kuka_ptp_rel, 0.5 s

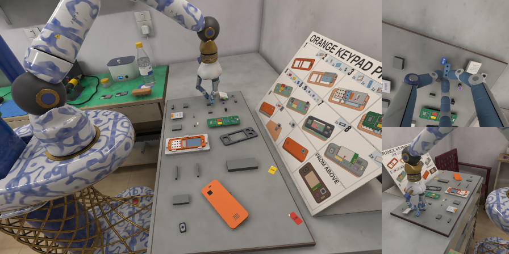R joints -39 45 -33 92 34 53 14, 547 161 47, -1 7 -100, 93 -37 -3, 12, tips 0 -15 145, 12 7 145, -11 7 145. Torso joints 456. Base. Camera 373 -513 453, 8 77 -63, 97 -21 -12

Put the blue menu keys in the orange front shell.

PTP_REL {A1 0.89, A2 1.33, A3 2.73, A4 -2.50, A5 -5.13, A6 -0.69, A7 -10.85}
GRIP(18.2)
SET_thumb({thumb_x 0.0, thumb_y -3.0, thumb_z 1.5})
SET_index({index_x 3.5, index_y 1.9, index_z 2.8})
SET_middle({middle_x -4.3, middle_y 2.4, middle_z 2.5})
